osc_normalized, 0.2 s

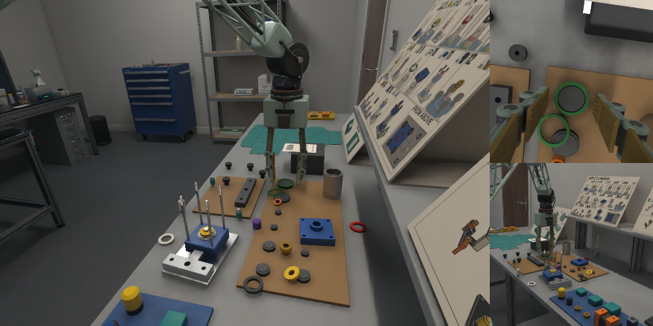R 881 391 848, -1 -1 -100, 94 -35 -1, 68. Camera 707 -368 1248, 6 91 -42, 99 -9 -5

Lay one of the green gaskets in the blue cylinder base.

[-0.005, 0.003, -0.039, 0.000, 0.000, 0.000, 0.22]
